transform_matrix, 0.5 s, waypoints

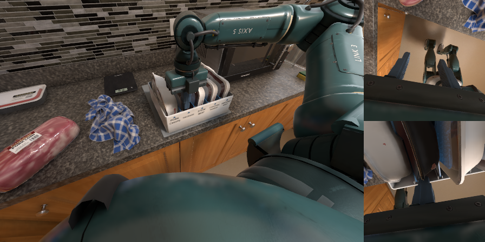R 370 -201 1032, 1 0 -100, -6 -100 0, 0. L 298 259 1183, 1 0 -100, 0 -100 0, 59. Base. Head -29 49. Camera 98 -37 1308, 58 -32 -75, -48 -88 0
right matrix: 0.998 -0.065 0.006 0.370 -0.065 -0.998 -0.004 -0.201 0.006 0.004 -1.000 1.032; gripper: 0.000
left matrix: 1.000 -0.003 0.010 0.298 -0.003 -1.000 -0.005 0.259 0.010 0.005 -1.000 1.183; gripper: 0.059
base: 0.000 0.000 0.000
head: -0.499 0.851

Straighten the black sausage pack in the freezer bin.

right matrix: 0.998 -0.066 0.008 0.371 -0.066 -0.998 -0.004 -0.202 0.008 0.004 -1.000 1.031
left matrix: 1.000 -0.003 0.009 0.298 -0.003 -1.000 -0.005 0.259 0.009 0.004 -1.000 1.183
